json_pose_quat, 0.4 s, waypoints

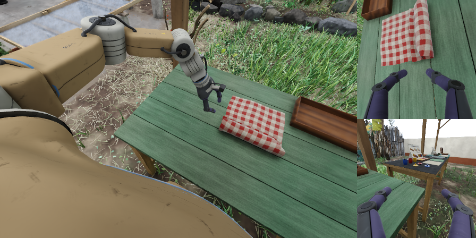R 174 -478 909, 49 -85 -17, -87 -50 0, 110, tips 0 -63 146, 0 63 146. L 508 106 920, 22 -47 -86, -97 0 -25, 40, tips 0 29 146, 0 -28 147. Base. Head 31 57. Camera 76 36 1425, 47 29 -83, 52 -86 0
{"right": {"position": [0.174, -0.478, 0.909], "rotation": [0.323, 0.662, -0.383, 0.557], "gripper": 0.110, "thumb": [0.000, -0.063, 0.146], "index": [0.000, 0.063, 0.146]}, "left": {"position": [0.508, 0.106, 0.920], "rotation": [0.084, 0.660, -0.702, 0.256], "gripper": 0.040, "thumb": [0.000, 0.029, 0.146], "index": [0.000, -0.028, 0.147]}, "base": [0.000, 0.000, 0.000], "head": [0.544, 0.986]}

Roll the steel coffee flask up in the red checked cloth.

{"right": {"rotation": [0.322, 0.663, -0.383, 0.557]}, "base": [0.001, 0.000, 0.107]}
